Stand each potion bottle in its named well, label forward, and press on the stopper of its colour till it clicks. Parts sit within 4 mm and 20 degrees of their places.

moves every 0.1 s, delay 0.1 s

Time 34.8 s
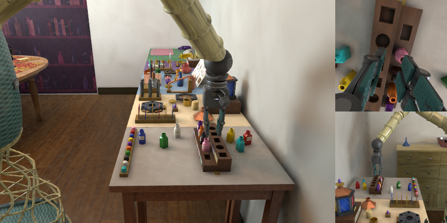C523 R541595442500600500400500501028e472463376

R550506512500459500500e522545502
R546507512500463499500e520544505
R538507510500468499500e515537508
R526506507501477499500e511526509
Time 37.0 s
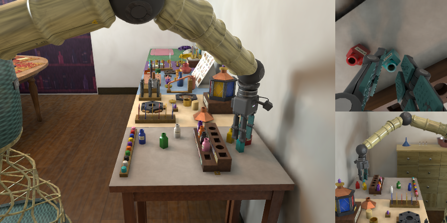C523 R568604448500600500428500431028e485492380

hold
hold
R499498500
R499494500
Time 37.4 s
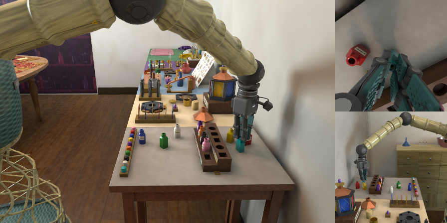C523 R568605448500600500428500431010e485492380

R499490500500501500500
R496486498500505500500
R493484496500510500500
R489482494500520500500
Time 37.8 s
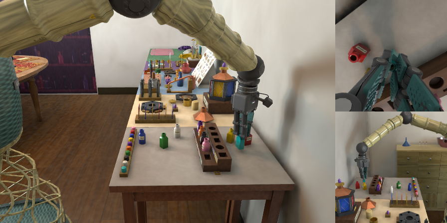C523 R567600447500600500424500435010e484489379

R486481493500529500500e491476493
R484482491500537500500e489473494
R482483490500542500500e487470498
R482485490500544500500e486469501
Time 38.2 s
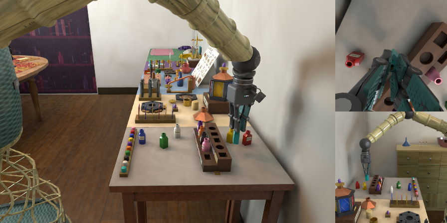C523 R561593443500600500403500477010e480479377

R482486490500544501500e486470504
R482489490500544501500e485472506
R482493489499544500500e485473509
R482495490499544500500
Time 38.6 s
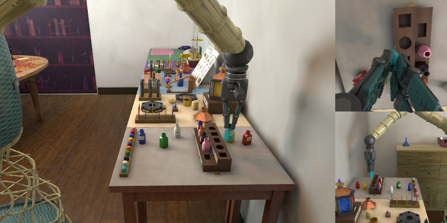C523 R553588439500600500409500542010e473465378

R482496490500544500500
R482497490500544500500
R482498489500545500500
R482500490500544500500
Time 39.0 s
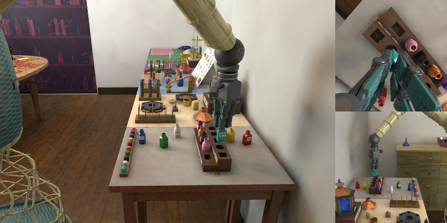C523 R545587434500600500455500589010e467454384

R483501490500544500500e486483520
R484502490500544500500e487486522
R485504491500544501500e488488525
R488506494500544500500e490492528
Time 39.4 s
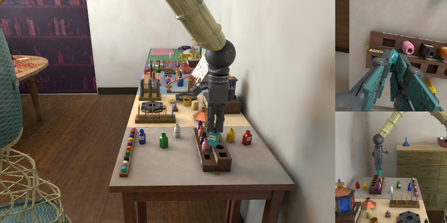C523 R537588430500600501520499598010e460446393

R492508496499543500500e493496530
R495510497499539500500e496501529
R498511499500533500500e499504526
R499512500500524500500e501506519
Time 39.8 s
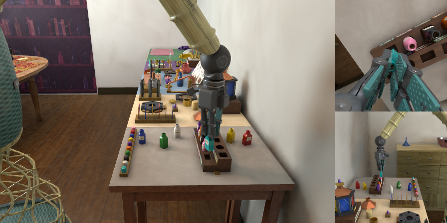C523 R534592428500600500573500568010e457444405

R500510500500515500500e502506512
hold
R500501500500502500500
hold
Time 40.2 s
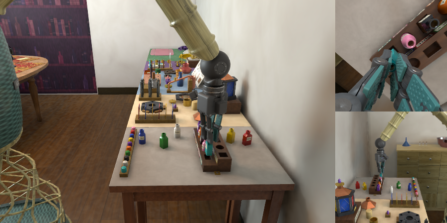C523 R534595428500600500585500553010e458447411

hold
R499504501500501500500
R498507501500502500500
R499511501500502499500
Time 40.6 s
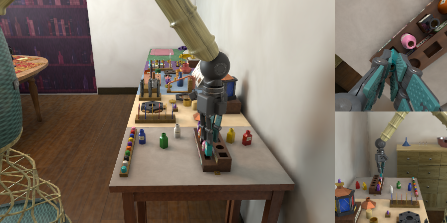C523 R534597428499600500586501552010e458447411

R500512500
R500511500500500500500
R500509500
R500506500
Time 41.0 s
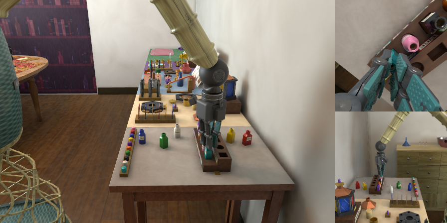C523 R534602428500600500586500551010e460450412

hold
hold
R499500501500500500519
hold
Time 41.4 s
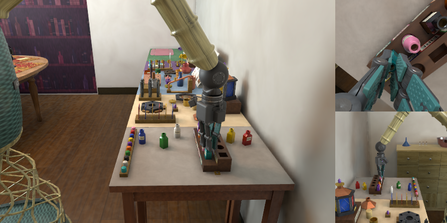C523 R534603428500600500586500551010e461451412

R500500500
hold
R500498500
R500491500500496500500
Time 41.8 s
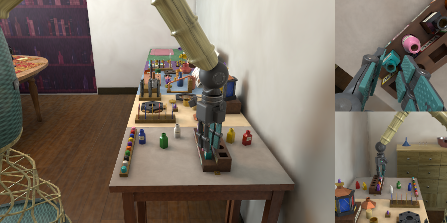C523 R534603428500600500586500551029e461451412

R499484501500490500500
R497483505500481500500
R493486512500472500500
R488491523500465500500
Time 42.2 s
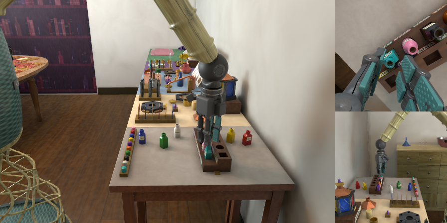C523 R533597430500600500574500568029e459448409

R482496533500461500500e498496493
R476500544500459501500e499499500
R472502552500459501500e499501509
R470504557500459500500e500503513
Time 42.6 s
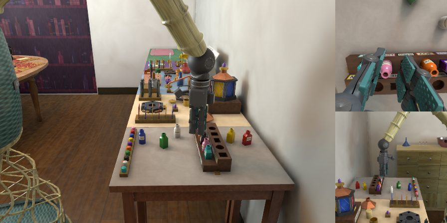C523 R525595445500600500523500597029e458445407

R471505556500460500500e501506513
R475506548500464500500e503508511
R479507538500469500500e505509509
R486506526501478501500e505507505
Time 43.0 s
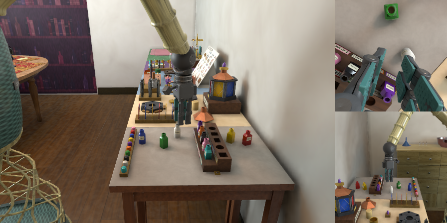C523 R513598468500600499466501594029e458447414

R492504515501486501500e504505503
R496502507e502503500
R498501503
R500500501500500500500
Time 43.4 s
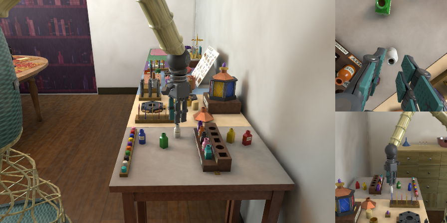C523 R510599474500600500450500587029e459449416

hold
R500501499
R500506498
R501512498
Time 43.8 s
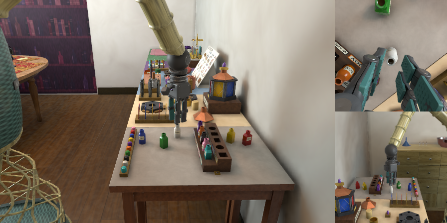C523 R510600474500600500450500586029e459450416

R501513500
R500510500
R499505500
hold
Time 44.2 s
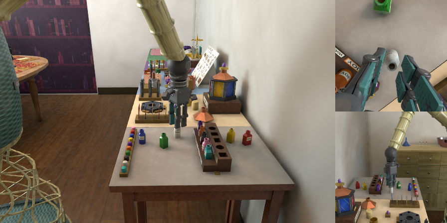C523 R510604473500600500450500587029e461453417

R500500500
hold
R500500500500500500471
hold
hold
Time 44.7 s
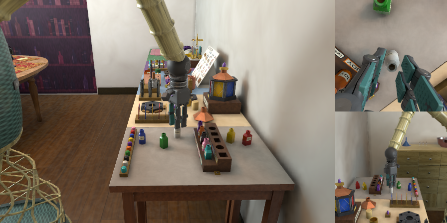C523 R510605473500600500450500587024e461453417

hold
hold
hold
R500498500
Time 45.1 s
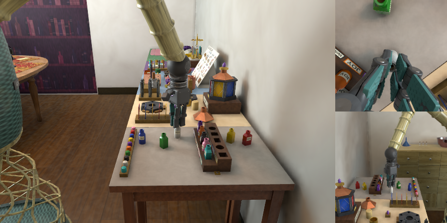C523 R510605473500600500450500587010e461453417

R500492500
R502485500500501500500
R506479499500504500500
R511475499500510500500
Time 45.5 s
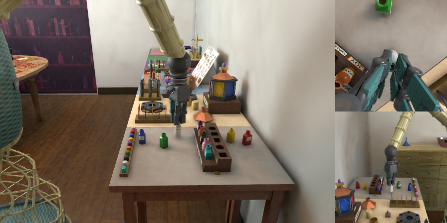C523 R511601473500600500451500587010e460451416

R518474498500519500500
R523475498500527500500e493492502
R528476498500534499500e493494507
R530479497500539499500e493497514
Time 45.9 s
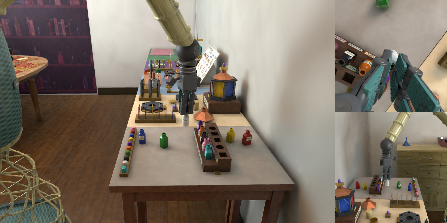C523 R519590472500600500482500598010e457447416

R530484497500541500500e494501519
R530489497500541500500e496505521
R530497497500540499500e499510523
R529502497500539499500e502513523
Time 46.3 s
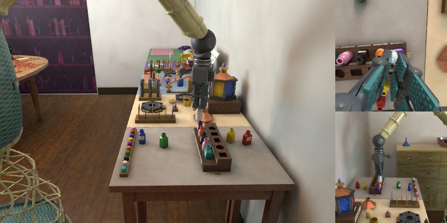C523 R533584471499600500542500591010e454447423

R525507498500536499500e503515522
R520510498500531499500e504516520
R514512498500522499500e504514514
R508511499500514499500e504511509
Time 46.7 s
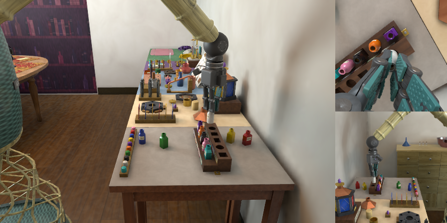C523 R543587470500600500581500559010e456454432

R503506500
R501501500
R500499500500500500500
hold
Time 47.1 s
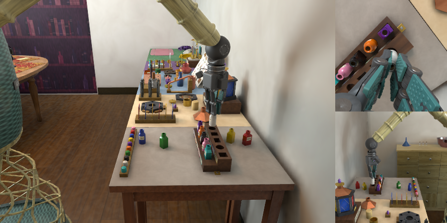C523 R544589470500600500585500552010e457457434

R500500500500501500500
R500501499500508501500
R500502499500514502500
R500504500500511502500
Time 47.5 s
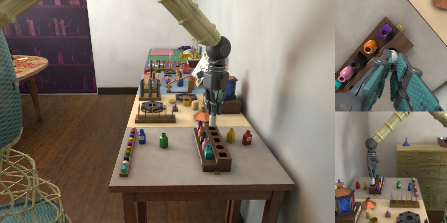C523 R544590469499600500590501545010e457457435

R500505501
R500508500
R500511500
R500512500
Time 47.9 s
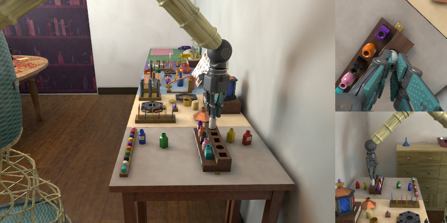C523 R544593469498600500592502538010e458460436

R500510500
R499505500
R499501500
hold
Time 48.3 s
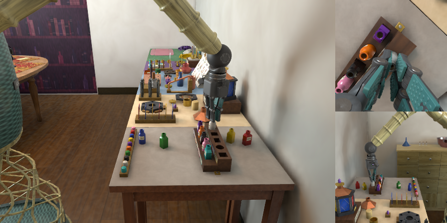C523 R544597469498600500592502539010e459462437

hold
R500500500500500500519
hold
hold
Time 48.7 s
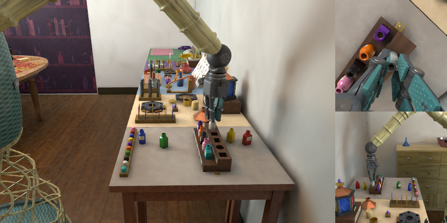C523 R544597469498600500592502539024e459462437

hold
R500495500
R500486500500499500500
R497482499500497500500
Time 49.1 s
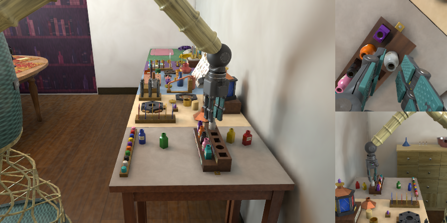C523 R545595469498600500592502539029e459462437

R491484497500495500500
R482490494500494500500
R472496491500493499500
R459502487500493499500
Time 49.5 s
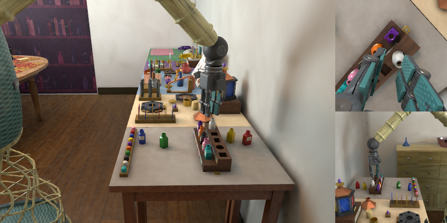C523 R539590467498600500589501546029e455455435

R448507483500493500500e482473490
R443509481499492500500e482474489
R442511481499492500500
R446512482500493500500
